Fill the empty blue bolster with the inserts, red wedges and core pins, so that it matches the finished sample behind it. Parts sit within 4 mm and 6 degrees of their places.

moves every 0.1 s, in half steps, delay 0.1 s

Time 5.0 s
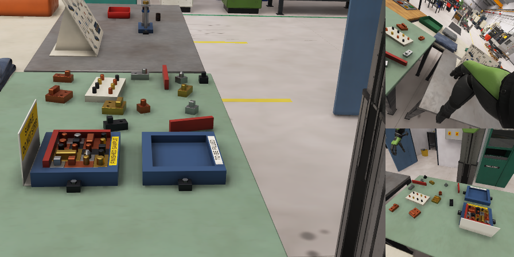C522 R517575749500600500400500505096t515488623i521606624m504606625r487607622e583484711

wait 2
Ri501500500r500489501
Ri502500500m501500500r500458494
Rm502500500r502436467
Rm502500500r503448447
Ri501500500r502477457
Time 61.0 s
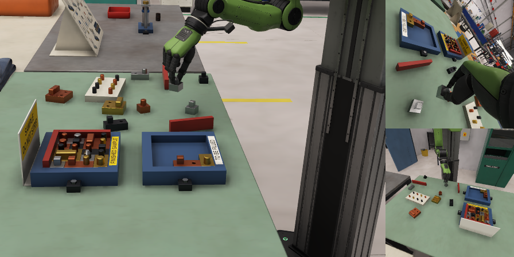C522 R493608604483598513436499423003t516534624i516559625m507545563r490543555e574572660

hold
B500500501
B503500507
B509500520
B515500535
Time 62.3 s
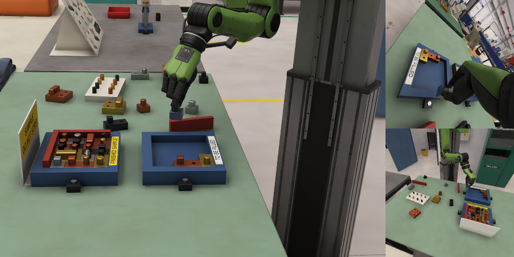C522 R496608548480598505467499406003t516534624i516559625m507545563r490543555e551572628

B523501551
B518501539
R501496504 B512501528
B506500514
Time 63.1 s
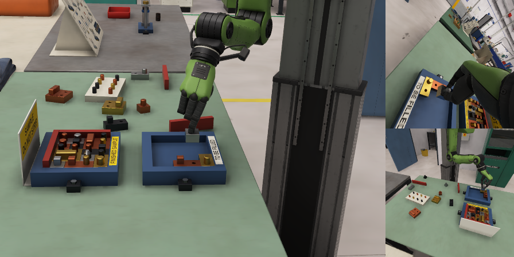C522 R504608521479598502485499401003t516534624i516559625m507545563r490543555e544572610

hold
hold
hold
R500510500
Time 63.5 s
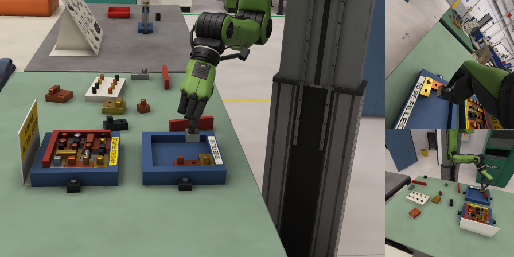C522 R504608520479598502485499401003t516534624i516559625m507545563r490543555e544572610

R500522500502498501500
R500522500
R498514499502498501500
R500508500
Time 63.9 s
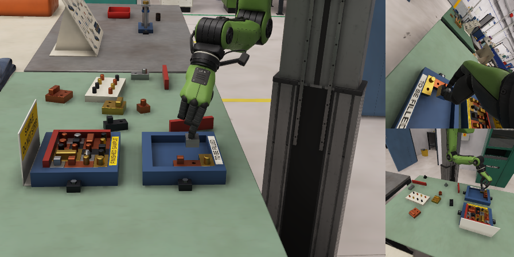C522 R504612520479598502486499401003t516534624i516559625m507545563r490543555e544572610

hold
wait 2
R500498500
hold
hold
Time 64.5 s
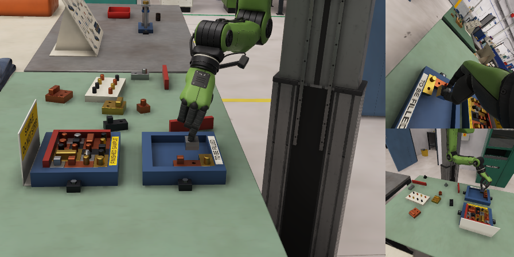C522 R504613520479598503486500401003t516534624i516559625m507545563r490543555e544572610

R498518499
R496536499
R497536501
R499528502
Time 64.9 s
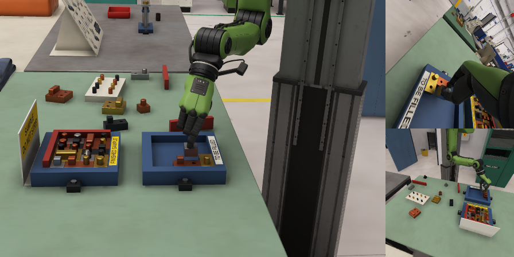C522 R504618520478598503486500401003t516534624i516559625m507545563r490543555e544572610

R502522501
R503516499
R504508495
R506502494
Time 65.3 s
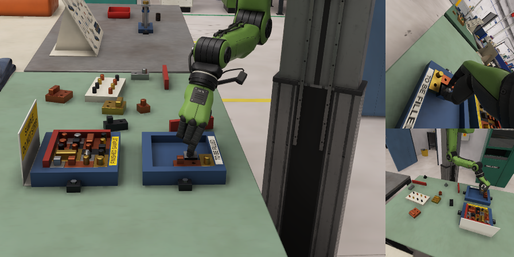C522 R504623520479598503486500401003t516534624i516559625m507545563r490543555e544572610

R509500493t502512496
R509498493500498500500
hold
hold
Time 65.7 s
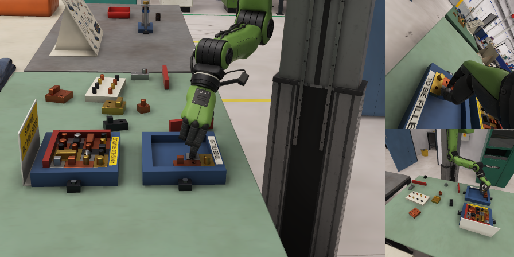C522 R505623519479598503487500401004t515533624i516559625m507545563r490543555e545572609

R502500501t502509497i501491497
Rt501503499i500497499
R499500502t500499500i500501500
Rt500498500i500502500
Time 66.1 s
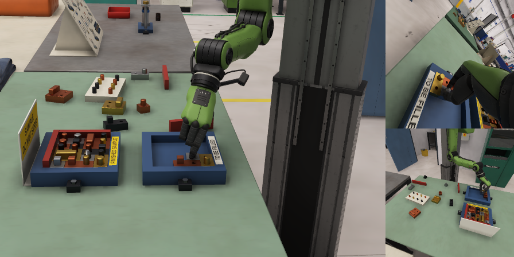C522 R505623519479598502487500401004t515533624i516559625m507545563r490543555e545572609

R499498502t500497500i500503500
R499496502
R499486502t500499500
R500474500i500501500m500499505r500498505
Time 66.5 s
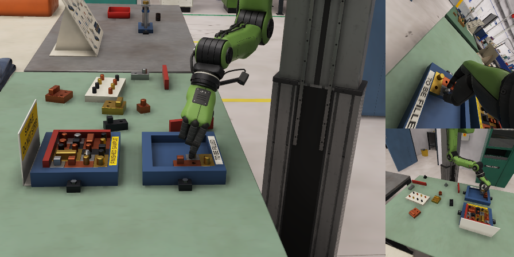C522 R505622519479598503487500401009t515530624i516563626m507545563r490543555e545572609

R500466500498502499500m500499504r500497506
R500468500i499501500m499499508r500497507
R500478500r500499506
R500486500
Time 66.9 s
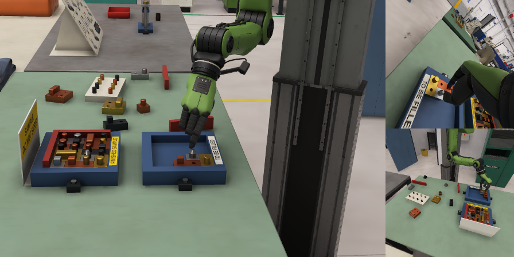C522 R505615519479598502486499401009t515530624i516564626m506543569r490539562e545572609

Rm500500502r500501503
R500498500m500500502
Rm500500502
Rm500500502
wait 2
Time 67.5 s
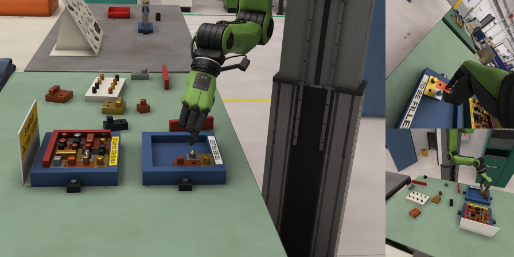C522 R505614519479598502486499401009t515530624i515564626m506543573r490540566e545572609

B496500504
B487500514
R502498501 B479500524
B479500523
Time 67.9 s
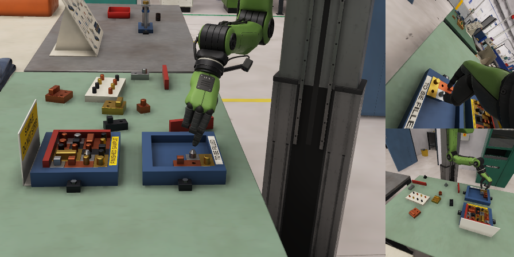C522 R508615520479598502489500401009t515530624i515564626m506543574r490540566e546572611

hold
hold
hold
hold
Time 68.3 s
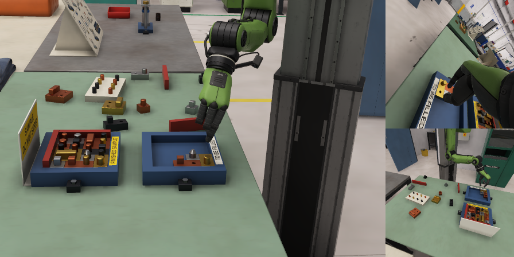C522 R514614522479598501492499400009t515530624i515564626m506543574r490540566e548572614

hold
hold
hold
hold
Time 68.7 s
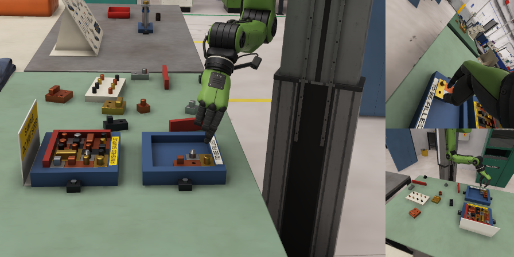C522 R513614522479598501492499400009t515530624i515564626m506543574r490540566e548572614

hold
hold
R483500513504512495500t500494501i500505500
R461498524506526489500t500492501i500508500
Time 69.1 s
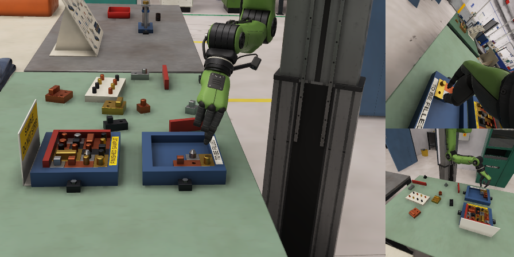C522 R513614522480598501491500400009t515530624i515564626m506543574r490540566e548572614

R435500515505540485500t500493500
R416502502506550483500
R413500507506556483500
R417498519508558484500t500499500
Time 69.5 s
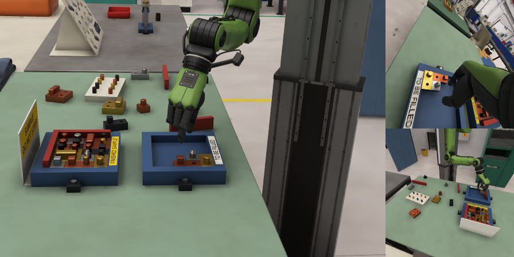C522 R499614525494599510460507409020t515522624i515572626m506543574r490540566e536571612

R423498530509558486500
R428500536509558488500
R431500539508560490500
R434500540509560493500
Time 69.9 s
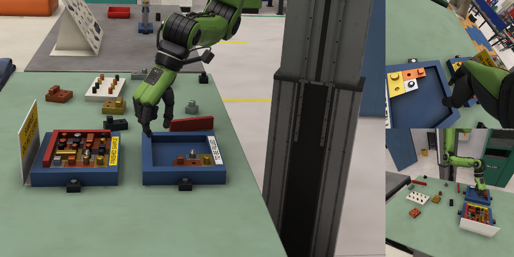C522 R483615531510598516426518435021t515522624i515572626m506543574r490540566e522568609

R439500544511560493500
R447500547510560495500
R453498549510558497500
R456498552511560500500
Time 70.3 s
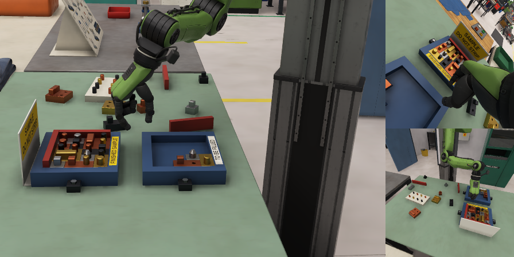C522 R471615541523596515406526477021t515522624i515572626m506543574r490540566e513565609

R458498551510560502500
R463500550512558502500
R466500554513558505500
R468498554512560507500
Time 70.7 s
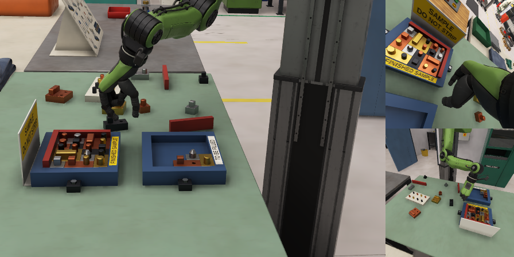C522 R463615551528595511406525522021t515522624i515572626m506543574r490540566e507562608

R471498556514560509500
R478498556514558509500
R482498555515556512500
R485498554514556514500
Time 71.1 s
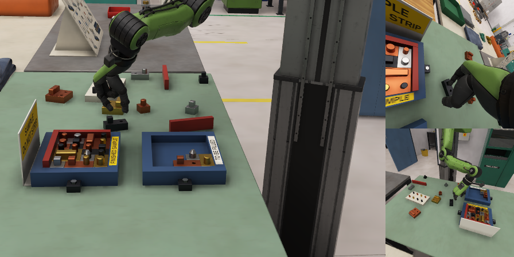C522 R457615563526596508424515564021t515522624i515572626m506543574r490540566e502559607

R480504548514554514500
R475512540512550513500
R480518525509540510500
R489520513506528506500
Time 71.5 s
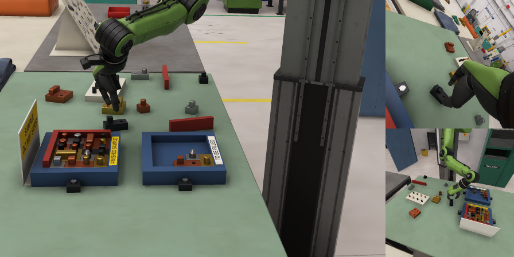C522 R452617572519598509454501589021t515522624i515572626m506543574r490540566e499557605

R496516505503516503500
R499508502502508501500
R502504501
hold
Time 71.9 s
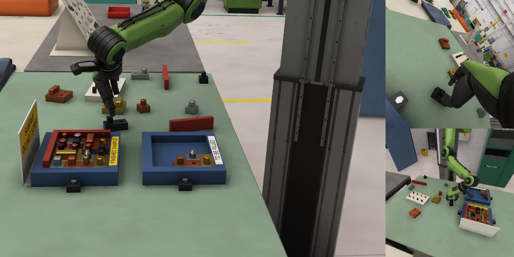C522 R451620573519598509465498594021t515522624i515572626m506543574r490540566e498555600

hold
hold
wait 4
R497510501t500504500i500495500
R497522501498500499500t500505500i500494500
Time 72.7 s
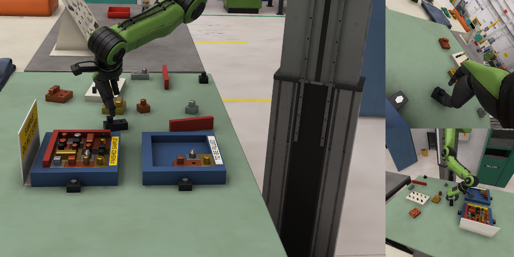C522 R451620573519598509464498593021t515522624i515572626m506543574r490540566e498555600

R500526500t500505500i500494500
R500522500498500499500t500504500i500494500
R500516500498500499500t500504500i500494500
R500510500t500504500i500494500
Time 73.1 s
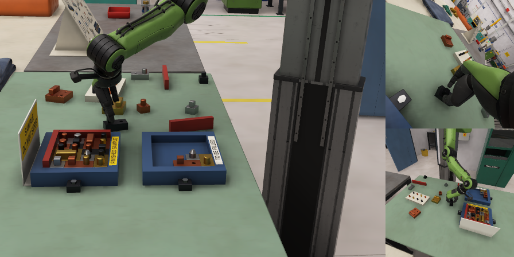C522 R451625573520598508465500593012t515527624i515565626m506543574r490540566e498555599

Rt500504500i501494500
Rt500504500i501494500
R501500498t500504500i501493500
Rt499500500i500497499
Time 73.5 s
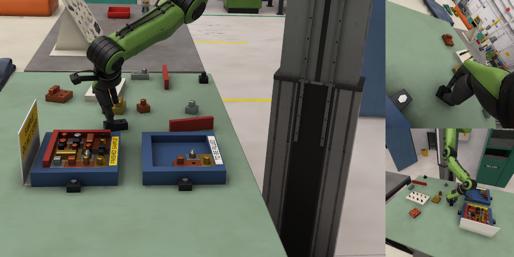C522 R451626574520598507465500594005t515531625i516559626m506543574r490540566e498555598

Rt501511497i502486495m500500499r500500499
Rt502523491i504476489m500500497r500500497
Rt504532486i506470484
Rm500500497r500500497
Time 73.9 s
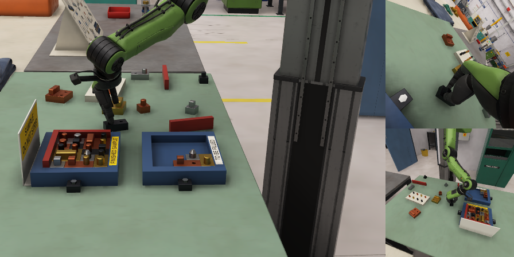C522 R451626573520598507465500594002t515533624i517557626m506543572r490540564e498555598

Ri505469484m500500497r500500497
Rm500500497
Rm500500497r500500497
hold
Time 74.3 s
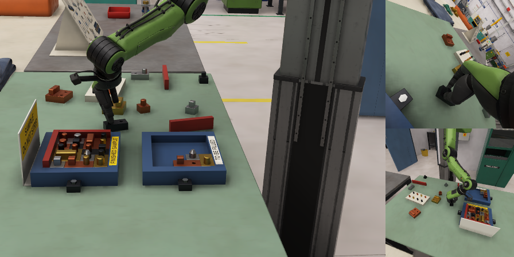C522 R451626573520598507465500593002t515533624i517557626m506543568r490540561e498555598

Rm500500497r500501497
hold
R500498500
R500488500500494500500m500501498r500501498
R500476500500488500500
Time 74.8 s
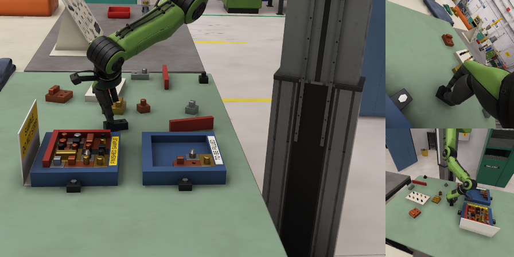C522 R451626573520598507464500593002t515533624i517557626m506543565r490541558e498555598

R500462500497482501500
R501450498497476501500m500501498r500501499
R504446499497470501500
R506448500496464501500
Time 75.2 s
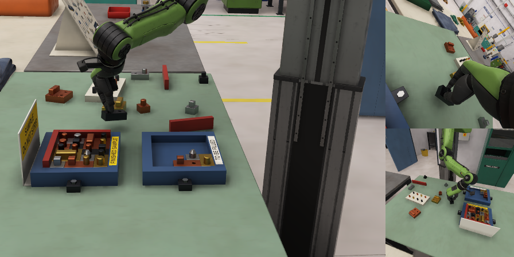C522 R451617573518598509450501586003t515533624i517557626m506545563r490543556e498557605

R504460501496456501500
R501472503496448499500
R499484502496442499500
R500492500498440499500
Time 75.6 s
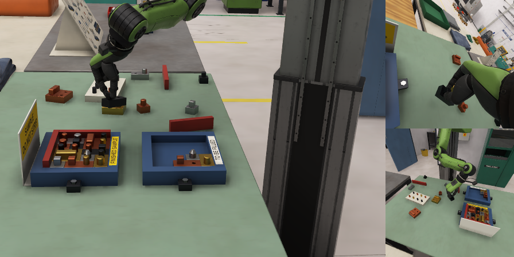C522 R451610574514598511422504563003t515533624i517557626m506545562r490543555e499557618

R504496499497442501500
R512498496497442501500
R519498494499440502500
R524498492499440502500
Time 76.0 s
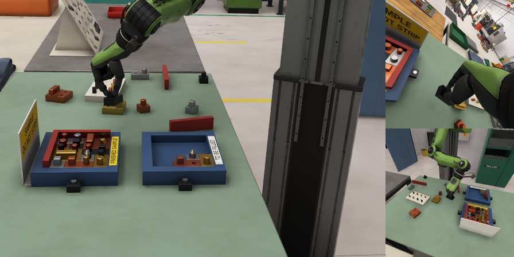C522 R452609574507599515402503522003t515533624i517557626m506545562r490543555e499556630

R531498492499440502500
R537498492501440503500
R543500494501442503500
R551500495501442503500
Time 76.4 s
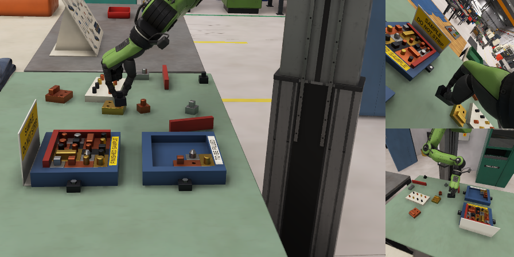C522 R459609573497599517403502476003t515533624i517557626m506545562r490543555e501554642

R565498502501440503500
R578498509500440500500t505530487
R584500515500442500500
R584500522503444499500
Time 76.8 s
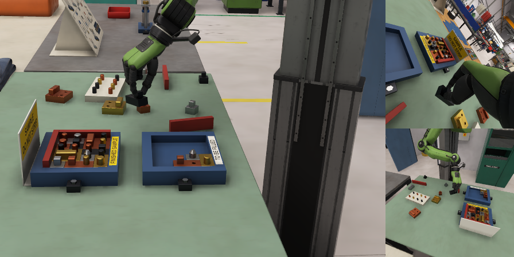C522 R473608574489598514423501436003t515533624i517557626m506545562r490543555e504549655

R575500521504444501500
R566500517501446504500
R552500515499454504500
R538498512499464504500
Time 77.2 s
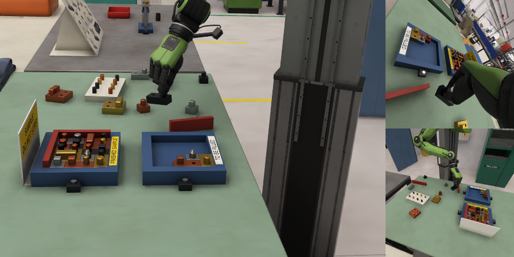C522 R487608577481598509456500410003t516533624i517557626m506545562r490543555e507542666

R525498507499474504500
R516498504499484502500
hold
hold
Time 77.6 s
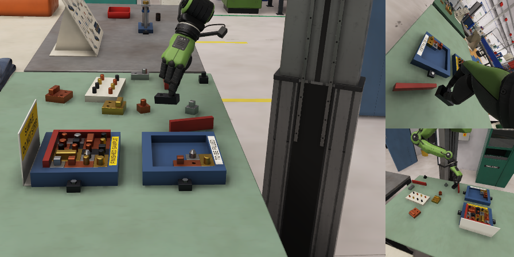C522 R492608579477597505472498404003t516533624i517557626m506545562r490543555e507539670

R500498500500500500500
hold
B500500501
B502500509
B506500523
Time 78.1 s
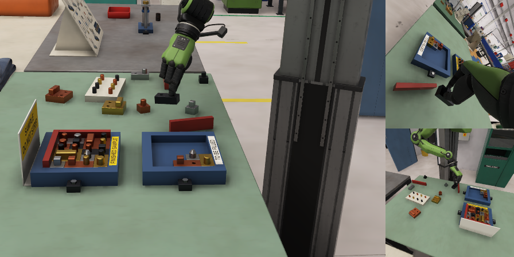C522 R492608579478597505472498404003t516533624i517557626m506545562r490543555e507538670

R501498496 B511500539
B514501550
B517501559
B518501563
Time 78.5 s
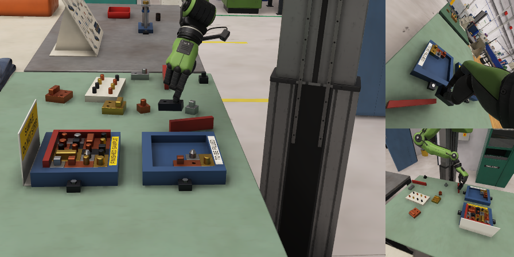C522 R495608563477597502484498401003t516533624i517557626m506545562r490543555e500539656

R504498499 B517501562
B516501559
B514501552
B510500541
